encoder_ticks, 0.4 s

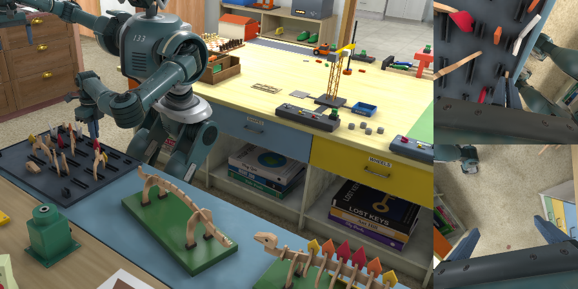R joints 131 82 -106 96 -81 114 -75, 367 -480 279, -1 0 -100, 100 2 -1, 110. L joints 76 21 -92 119 -105 90 28, 311 19 47, 0 -1 -100, -94 -33 0, 4. Torso joints 313. Base. Camera 875 1272 745, -60 -64 -49, -74 67 3
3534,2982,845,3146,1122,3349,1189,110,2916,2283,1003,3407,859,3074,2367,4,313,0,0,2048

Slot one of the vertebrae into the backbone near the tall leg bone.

3534,2982,845,3146,1122,3349,1189,110,2967,2315,1064,3442,946,3121,2379,0,313,0,0,2048
